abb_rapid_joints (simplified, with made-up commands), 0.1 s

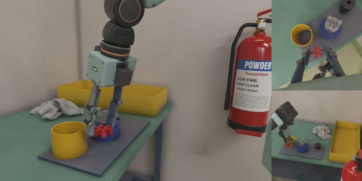R joints -89 -50 -107 127 -82 48 68, 413 -250 95, 24 -17 -96, -57 -82 0, 54. Torso joints 351. Camera 273 202 284, 11 -97 -21, -99 -12 2
MoveAbsJ [-89.2,-50.3,-107.3,126.9,-82.1,47.6,67.9], v10, fine, tool0;
g_MoveTo 53.8;
Set_torso [351.5];

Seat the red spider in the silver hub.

MoveAbsJ [-84.0,-50.0,-100.6,122.7,-73.8,51.5,54.9], v300, fine, tool0;
g_MoveTo 40.6;
